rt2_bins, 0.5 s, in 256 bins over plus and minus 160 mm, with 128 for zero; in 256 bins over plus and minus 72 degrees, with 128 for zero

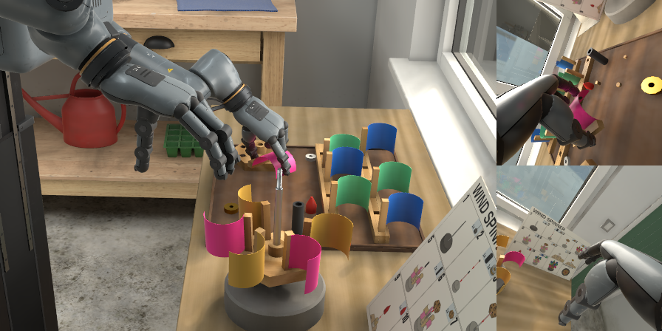R 465 -295 379, 22 1 -98, 97 6 22, 96, tips 17 -13 122, 29 106 123, 6 107 125, -18 107 121. L 385 282 87, 14 31 -94, -96 28 -5, 48, tips 17 -3 124, 27 -90 125, 6 -45 64, -13 -42 57. Base. Camera 828 -1047 812, -31 83 -47, 93 36 2

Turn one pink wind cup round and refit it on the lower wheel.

0 128 128 128 128 128 128 0 128 128 128 128 128 128 128 128 128 128 128 128 174 150 157 96 138 138 169 128 128 128 128 128 128 128 128 128 128 128 128 128 128 128
